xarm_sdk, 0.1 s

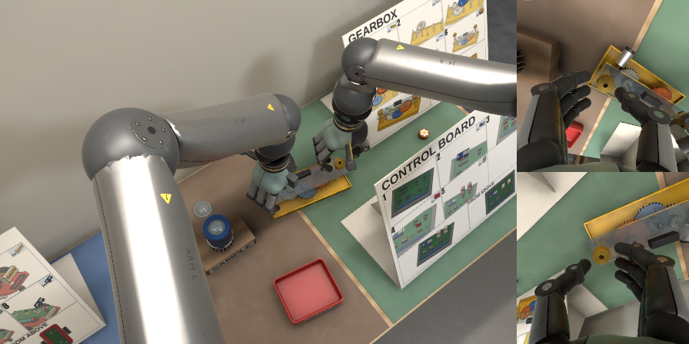R 599 -88 74, 0 1 -100, 15 99 1, 33, tips 0 -26 145, 23 25 146, 0 25 146, -23 24 146. L 552 75 74, -1 0 -100, 59 -81 0, 34, tips 0 26 145, 23 -24 146, 0 -25 146, -23 -24 146. Base. Camera 157 172 961, 45 -7 -89, -25 -97 -5
right.set_servo_cartesian([599.1, -87.8, 73.8, 179.5, -0.1, 171.5])
right.set_gripper_position(224)
right.move_thumb(0.0, -26.1, 144.7)
right.move_index(23.0, 24.6, 146.3)
right.move_middle(0.0, 24.7, 146.3)
right.move_ring(-23.0, 24.4, 146.2)
left.set_servo_cartesian([551.6, 74.8, 73.5, -179.9, 0.3, 35.9])
left.set_gripper_position(226)
left.move_thumb(0.0, 26.3, 144.9)
left.move_index(23.0, -24.4, 146.1)
left.move_middle(0.0, -25.0, 146.4)
left.move_ring(-23.0, -24.2, 146.5)
base.move(0.0, 0.0, 0.0)

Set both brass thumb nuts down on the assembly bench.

right.set_servo_cartesian([597.0, -92.0, 74.4, 179.5, -0.1, 143.1])
right.set_gripper_position(226)
right.move_thumb(0.0, -27.1, 144.5)
right.move_index(23.0, 24.4, 146.3)
right.move_middle(0.0, 25.0, 146.4)
right.move_ring(-23.0, 24.7, 146.1)
left.set_servo_cartesian([550.1, 79.4, 73.5, -180.1, 0.5, 7.4])
left.set_gripper_position(225)
left.move_thumb(0.0, 25.9, 144.5)
left.move_index(23.0, -24.5, 146.1)
left.move_middle(0.0, -25.1, 146.1)
left.move_ring(-23.0, -23.7, 146.7)
base.move(0.1, 0.1, 0.0)
